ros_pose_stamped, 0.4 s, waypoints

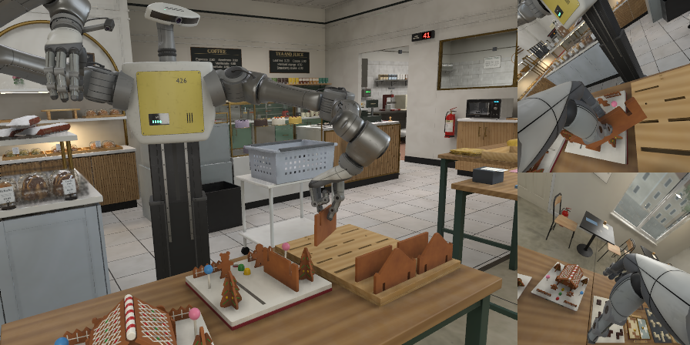R 603 -200 1323, 0 0 -100, 100 0 0, 104, tips 9 -10 133, 25 112 135, 7 113 135, -11 113 131. L 578 378 989, -1 -4 -100, 67 74 -4, 0, tips 17 -39 134, 18 -58 135, 7 -49 68, -11 -47 60. Base. Camera 1492 -14 1298, -96 22 -19, 23 97 -4
right_pose: {position: {x: 0.6026, y: -0.1997, z: 1.3229}, orientation: {x: -0.707, y: -0.707, z: 0.001, w: 0.001}}
right_gripper: {position: 0.1037}
right_thumb: {thumb_x: 0.0088, thumb_y: -0.0100, thumb_z: 0.1331}
right_index: {index_x: 0.0249, index_y: 0.1122, index_z: 0.1349}
right_middle: {middle_x: 0.0065, middle_y: 0.1127, middle_z: 0.1353}
right_ring: {ring_x: -0.0114, ring_y: 0.1131, ring_z: 0.1313}
left_pose: {position: {x: 0.5776, y: 0.3779, z: 0.9885}, orientation: {x: 0.357, y: 0.934, z: -0.023, w: 0.002}}
left_gripper: {position: 0.0000}
left_thumb: {thumb_x: 0.0167, thumb_y: -0.0394, thumb_z: 0.1338}
left_index: {index_x: 0.0178, index_y: -0.0583, index_z: 0.1352}
left_middle: {middle_x: 0.0072, middle_y: -0.0486, middle_z: 0.0680}
left_ring: {ring_x: -0.0108, ring_y: -0.0468, ring_z: 0.0605}
base: {forward: 0.0000, left: 0.0000, turn_left: 0.000}

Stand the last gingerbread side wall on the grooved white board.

right_pose: {position: {x: 0.6031, y: -0.1998, z: 1.3226}, orientation: {x: -0.707, y: -0.707, z: 0.001, w: 0.000}}
left_pose: {position: {x: 0.5964, y: 0.2641, z: 0.9990}, orientation: {x: 0.087, y: 0.996, z: -0.027, w: 0.024}}
left_gripper: {position: 0.0004}
left_thumb: {thumb_x: 0.0174, thumb_y: -0.0508, thumb_z: 0.1302}
left_index: {index_x: 0.0196, index_y: -0.0470, index_z: 0.1308}
left_middle: {middle_x: 0.0072, middle_y: -0.0480, middle_z: 0.0683}
base: {forward: 0.0001, left: -0.0001, turn_left: 0.000}
